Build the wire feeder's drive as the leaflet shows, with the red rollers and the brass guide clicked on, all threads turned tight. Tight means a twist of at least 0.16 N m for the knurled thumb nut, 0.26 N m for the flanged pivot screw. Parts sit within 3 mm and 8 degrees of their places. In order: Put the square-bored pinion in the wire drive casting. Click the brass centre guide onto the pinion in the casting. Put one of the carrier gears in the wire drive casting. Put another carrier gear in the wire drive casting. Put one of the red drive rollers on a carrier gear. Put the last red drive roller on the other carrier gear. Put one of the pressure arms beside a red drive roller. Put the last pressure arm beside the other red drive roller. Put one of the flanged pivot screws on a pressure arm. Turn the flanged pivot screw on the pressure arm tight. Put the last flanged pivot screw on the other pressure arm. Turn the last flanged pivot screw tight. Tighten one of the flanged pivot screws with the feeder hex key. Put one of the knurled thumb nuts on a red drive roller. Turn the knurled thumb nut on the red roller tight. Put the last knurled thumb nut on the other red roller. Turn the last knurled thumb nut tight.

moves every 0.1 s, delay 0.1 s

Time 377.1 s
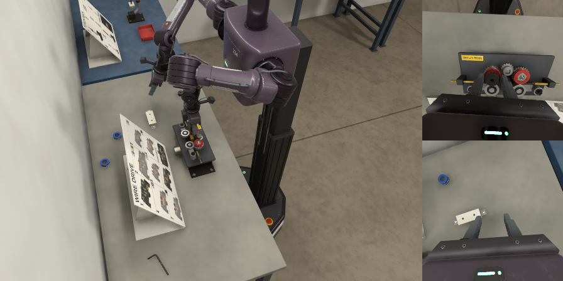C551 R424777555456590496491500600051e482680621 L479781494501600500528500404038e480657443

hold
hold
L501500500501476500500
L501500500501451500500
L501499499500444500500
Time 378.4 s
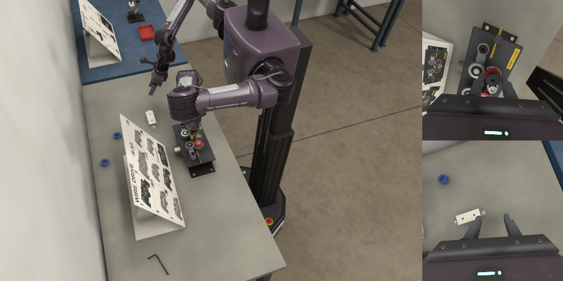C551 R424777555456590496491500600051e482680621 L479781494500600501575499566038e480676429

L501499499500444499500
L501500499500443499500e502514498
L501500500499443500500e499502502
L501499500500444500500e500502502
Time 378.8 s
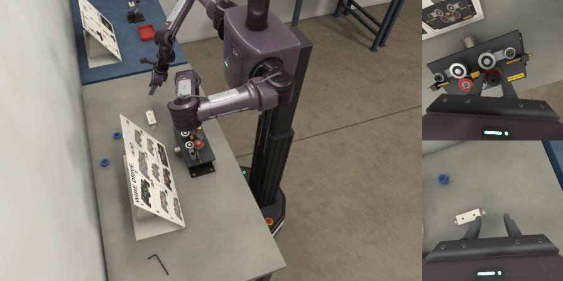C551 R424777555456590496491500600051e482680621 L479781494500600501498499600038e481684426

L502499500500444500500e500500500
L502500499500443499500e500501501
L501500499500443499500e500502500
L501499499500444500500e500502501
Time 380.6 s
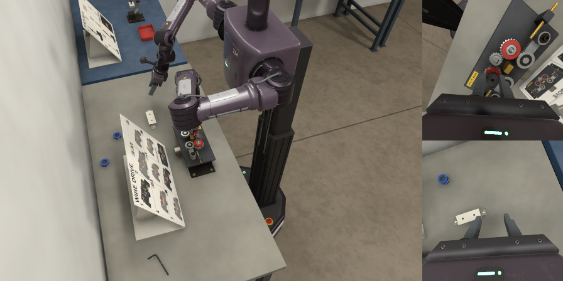C551 R424777555456590496491500600051e482680621 L479781495500600501427501432028e481684426

L501500499500554501500e497482506
L501500499500555501500
L501500499500555501500
L501500499500555501500
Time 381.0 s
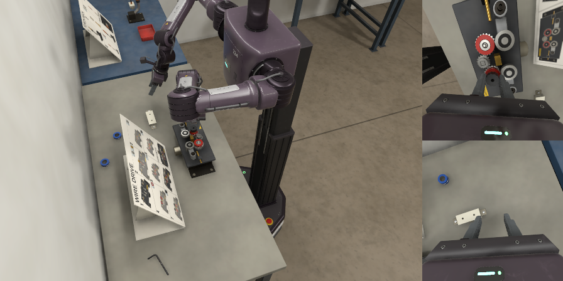C551 R424777555456590496491500600051e482680621 L479781495500600501400500508028e480677429

L501500499500555501500e498481512
Re497498499 L501500499500555501500
L501500499501555501500
L501500499501555501500e501480512
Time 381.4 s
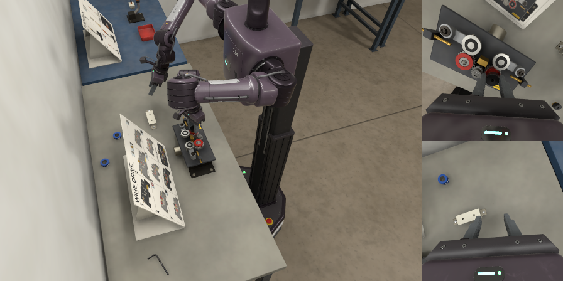C551 R424777555456590496491500600051e482679621 L479781495501600500440500580028e479669433

L501500499501555502500
L501500499501555502500
L501500499501555501500e501493504
L501500499501555501500e500503497
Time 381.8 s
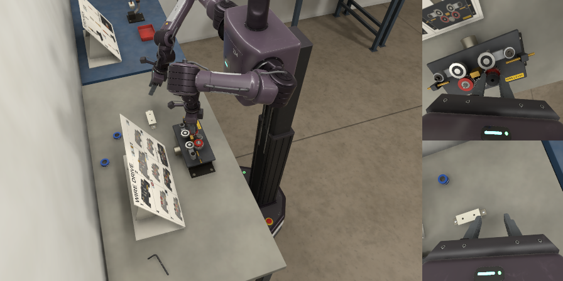C551 R424777555456590496491500600051e482680621 L479781494500600500520500598028e480661439

L501500499501555501500e500501499
L501500499501555501500e500500499
L501500499501555501500e500501499
L501500499500556501500e499502499
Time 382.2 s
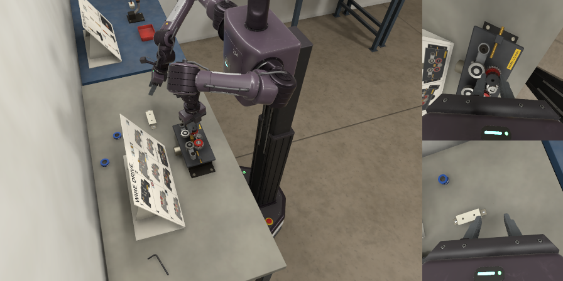C551 R424777555456590496491500600051e482680621 L479781494500600501587500550028e480661439

L501500499500556501500e499503499
L501500500500552500500
L501500500500533500500
hold
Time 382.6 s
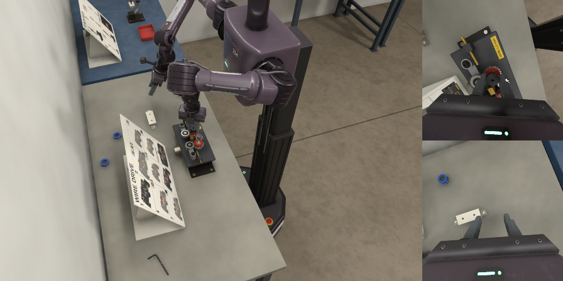C551 R424777555456590496491500600051e482680621 L479781494500600501597500476029e480660440

L502500499500503500500
hold
L502500499500502500500e499504498
L502500499500507500500e499506495
L501500499500513500500e499507495
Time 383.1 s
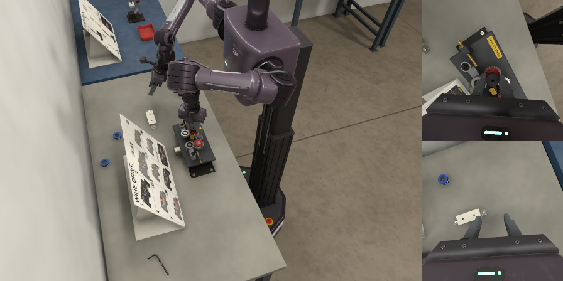C551 R424777555456590496491500600051e482679621 L479781494500600501596500472028e480660440

L502499500500515500500
L502499500500514500500
L502500500500509500500
hold
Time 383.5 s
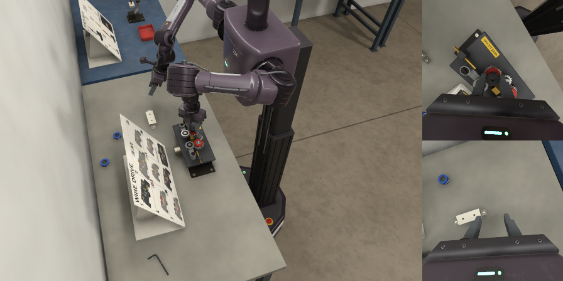C551 R424777555456590496491500600051e482680621 L479781494500600500589500454029e480661439

hold
hold
L502499500501501500510
L502499500501501500508
hold
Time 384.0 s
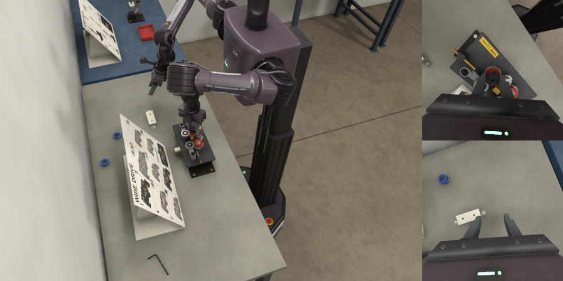C551 R424777555456590496491500600051e482680621 L479781494500600501588500452029e480661439

hold
hold
hold
R505499502500500499495 L500495498
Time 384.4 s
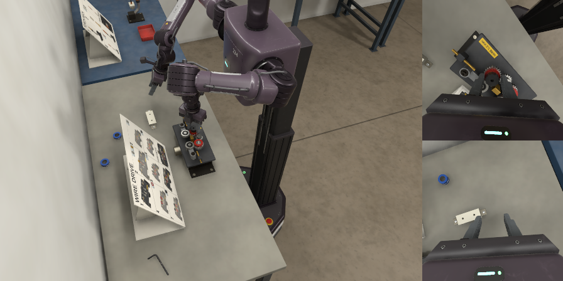C551 R424777555456590496491500600051e482680621 L479781495501600501587500451037e480661439

R513499507500500496500 L501486498500499501500
R523499513501500492500 L502483490499492502500
R532499519502500489500 L503487474498482503500
R538501522502500487500 L503491463499475504500
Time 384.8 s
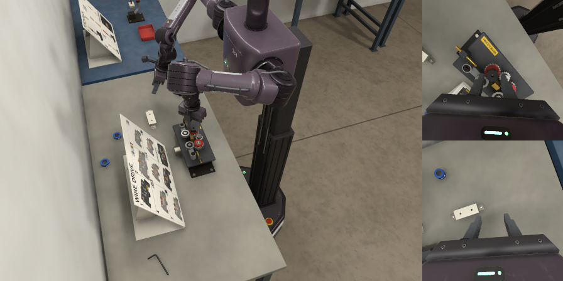C551 R429777559462593496491501600050e486680623 L479777492499600500590501456037e481658436

R541504524502501486500 L503494458499471505500
R539513523501500486500 L503496456499469505500
R534526520501500486500 L503497456499469505500
R528532518502500487500 L503497458499469505500
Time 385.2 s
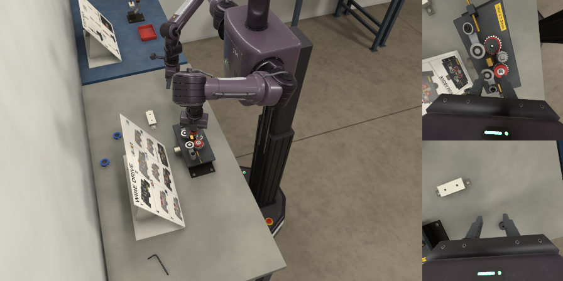C551 R446780569482598498491500600046e497680626 L480774475493600497600507498037e486656421

R524531515502500489500 L503499457500469506500
R519525511501500492500 L503500457501470507500e523506462
R512518506500500496500 L504500457501470507500e529519454
R506510502 L504499456501470507500e536530451
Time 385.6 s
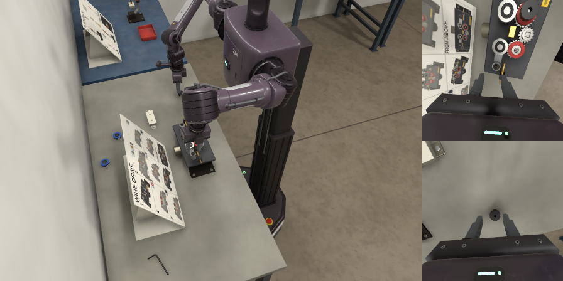C551 R456794576499600500491500600046e493680625 L480773456486599492589516544037e495656405

R504503500 L504500456502470507500e542528455
R502500500 L504501456503470508513e545522463
L503501457503470509500e553521466
L503501457504471509500e556519471
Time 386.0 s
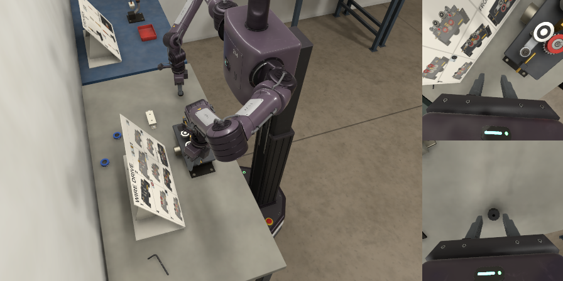C551 R458796576500600500491500600046e492680625 L481773437480597488557522579037e514668384

L503502457505471509500e560519476
L502503457505471510500e560517484
L503504456505471510500
L503504456506471510500
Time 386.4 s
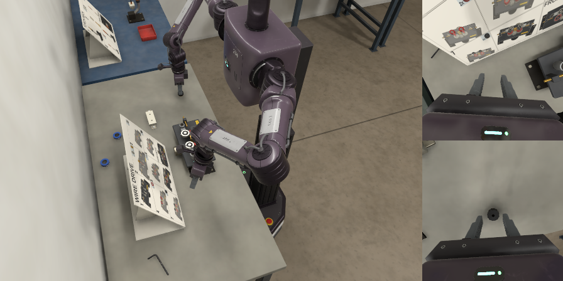C551 R458797576500600500491500600046e492680625 L482774418473595484513520597037e540676373

L503504457506471510500
L503503459506472510500
L503503462506474510500
L502502468504478508500
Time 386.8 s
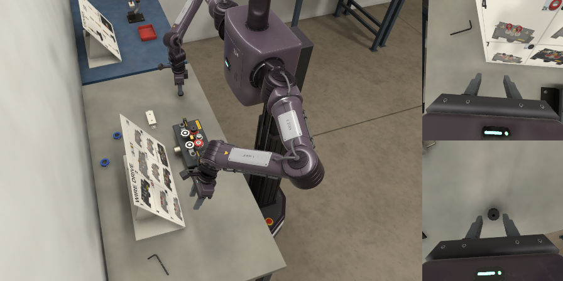C551 R458796576500600500491500600046e491680625 L483776398467592479467509594050e562679373

L502501476503484506500
L501501487502491504500
L501500495
hold
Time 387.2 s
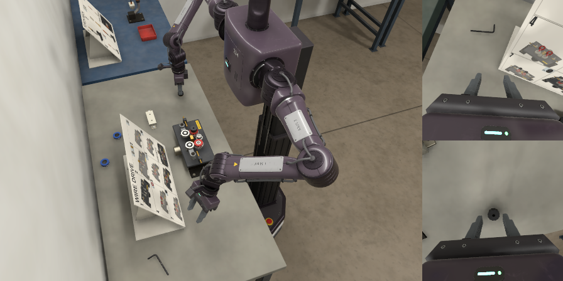C551 R458796576500600500491500600046e491680625 L484777387464590476443500582050e570679374

hold
hold
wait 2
L500499501
hold
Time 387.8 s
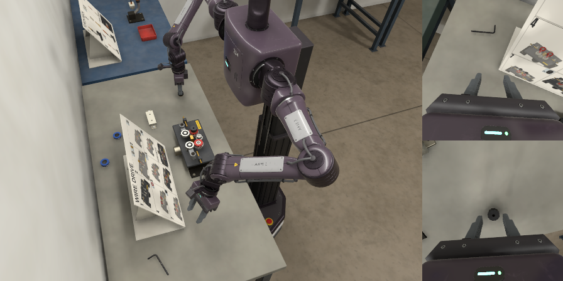C551 R458796576500600500491500600046e491680625 L484777387464590475443500582050e570679374

hold
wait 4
R501506501
R500512501500501499500
R500514501
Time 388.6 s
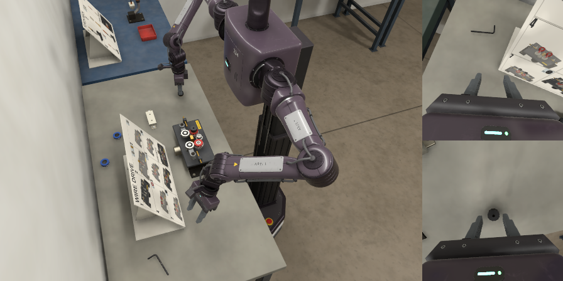C551 R458798576500600500491500600046e490680624 L483777387464590475443500582050e570679374

R500512501500500500460
R501506501501500500460
R502501501500500500460
hold
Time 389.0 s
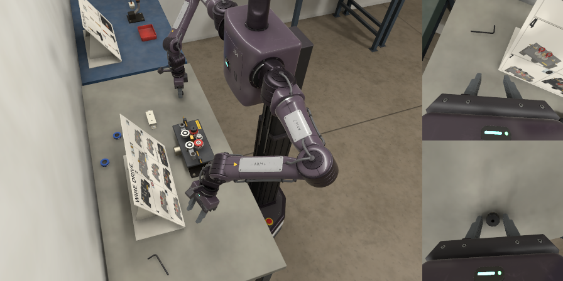C551 R457803577501600500492500600046e486681623 L483777387464590475443500582050e570679374

hold
R501500500500500500462
R500500500 L501500500
hold
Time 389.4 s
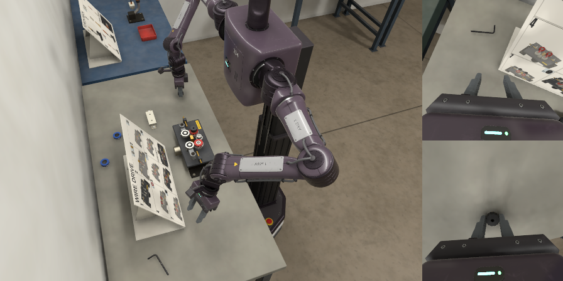C551 R458803577501600500492500600029e486681623 L483777387464590475443500582050e570679374

hold
hold
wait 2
R501491498
R503483494500498501500
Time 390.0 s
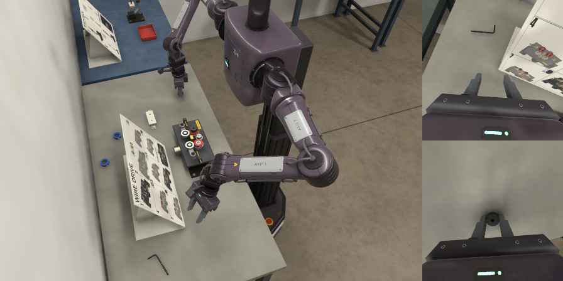C551 R458803577501600500492500600028e486681623 L483777387464590475443500582050e570679374

R506478482500494501500
R510477469500490500500
R511476461501488500500
R512476458500488500500
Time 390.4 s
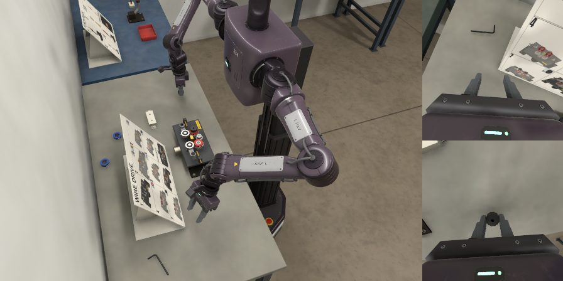C551 R460794569500600500483500599028e487680623 L484777388464590475443500582050e570679374

R512475458500487499500
R512475458500487500500
R513475458500487500500
R513475458500487500500
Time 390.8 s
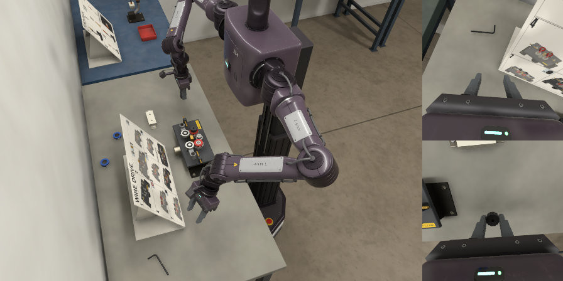C551 R465783550500600500464500593028e473681616 L483777387464590475443500582050e570679374

R512478458500487500500
R513482456500487500500
R514489454500486500500e457495441
R514496453500486500500e462488431
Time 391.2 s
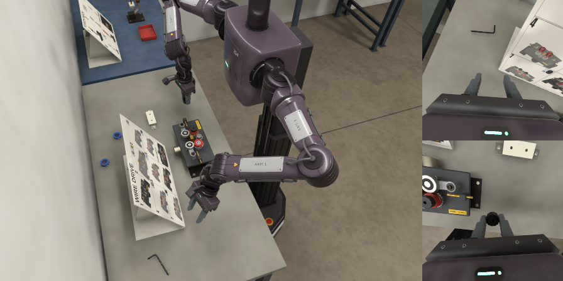C551 R470773531499600500446499584028e454681598 L483777387464590475443500582050e570679374

R514499452500486500500e471487430 Le498500499
R515499452499486500500e481493433
R515499452499486499500e490489433
R514499453500486500500e496490436
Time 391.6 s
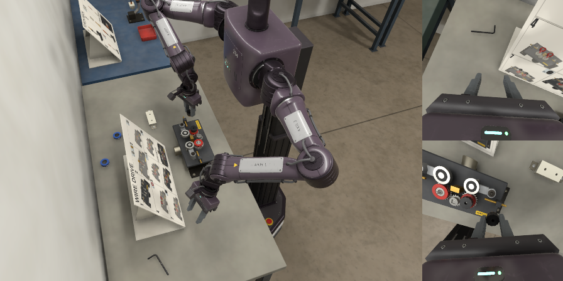C551 R476772509499600501429499571028e441676567 L483777387464590476443500582050e570680374

R514500454500486500500e501498444
R514500454499486500500e505500450
R512501458499487500500
R510503466499489500500
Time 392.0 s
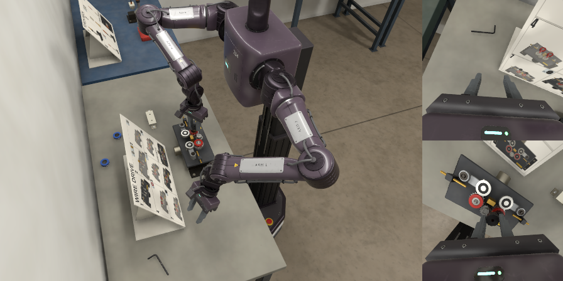C551 R481772487499600501416499554028e441674540 L483777387464590476443500582050e570680374

R507507480499494500500
R503510493499498500500
R501507500
hold
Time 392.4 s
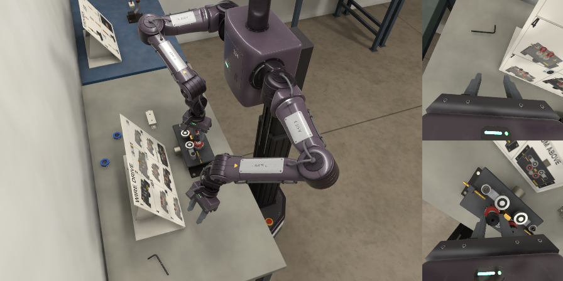C551 R484776477499600500410499545028e443676530 L484777387464590476443500582050e570679374

hold
R501500501
hold
hold
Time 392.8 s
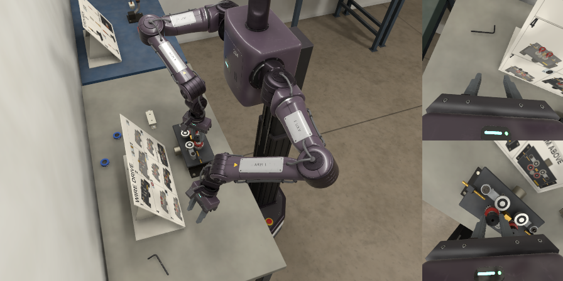C551 R484776477500600500410500545028e443677530 L483777387464590476443500582050e570679374

hold
hold
hold
hold
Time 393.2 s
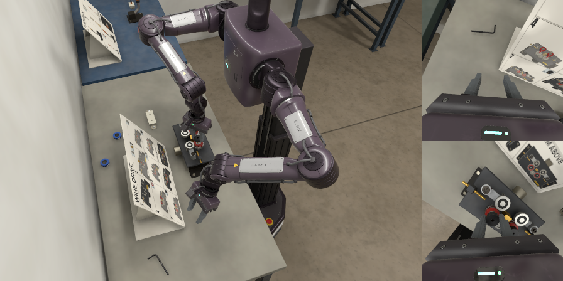C551 R484776477500600500410500545028e443677530 L483777387464590476443500582050e570679374

R500499502
hold
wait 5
R502501502500499500500
R502502502
